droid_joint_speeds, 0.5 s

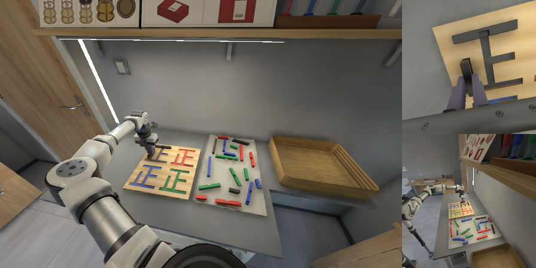R joints -65 97 101 69 79 82 3, 785 321 48, 0 0 -100, -12 -99 0, 13. Torso joints 616. Base. Head 3 38. Camera 256 4 600, 79 4 -62, 5 -100 0

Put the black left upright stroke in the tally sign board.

[0.00, -0.02, 0.01, 0.01, 0.01, -0.02, -0.01, 1.00, 0.000, 0.000, 0.000, 0.000, 0.00, 0.00]
